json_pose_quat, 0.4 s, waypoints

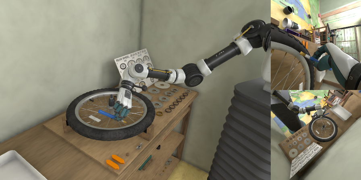R 615 -366 948, 54 -11 -84, 20 98 0, 8, tips 15 35 124, 23 58 125, 6 59 125, -10 43 56, -22 42 51. Base. Camera 918 328 1477, -44 -77 -45, -88 48 4
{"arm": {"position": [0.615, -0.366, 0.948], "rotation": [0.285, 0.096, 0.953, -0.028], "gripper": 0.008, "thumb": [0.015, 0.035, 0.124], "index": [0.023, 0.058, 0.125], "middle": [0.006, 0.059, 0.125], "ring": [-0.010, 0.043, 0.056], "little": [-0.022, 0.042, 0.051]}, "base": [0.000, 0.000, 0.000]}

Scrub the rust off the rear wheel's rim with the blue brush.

{"arm": {"position": [0.555, -0.371, 0.949], "rotation": [0.281, 0.233, 0.928, -0.071], "gripper": 0.000, "thumb": [0.020, 0.061, 0.113], "index": [0.020, 0.042, 0.119], "middle": [0.006, 0.048, 0.120], "little": [-0.021, 0.041, 0.051]}}
